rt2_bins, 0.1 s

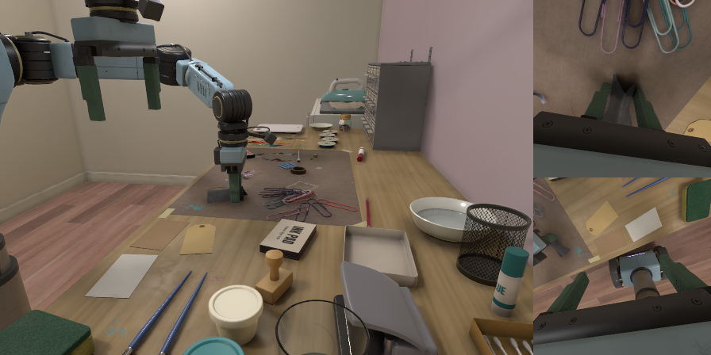R 450 69 249, 0 0 -100, 0 -100 0, 110. L 498 322 13, 0 0 -100, 33 -94 0, 39. Camera 843 -338 312, -35 88 -33, 93 37 -2

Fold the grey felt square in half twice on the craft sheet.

0 128 128 128 128 128 128 0 128 128 128 128 128 128 124
